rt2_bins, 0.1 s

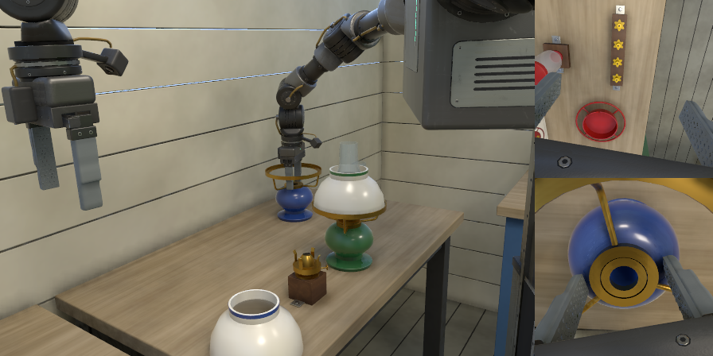R 424 -680 874, 0 0 -100, 16 99 0, 70. L 520 298 1143, 0 0 -100, -82 57 0, 110. Base. Camera 193 747 1279, 21 -94 -26, -98 -20 -5

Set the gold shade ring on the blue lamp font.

0 128 128 128 128 128 128 80 128 128 128 128 128 128 0 128 128 128
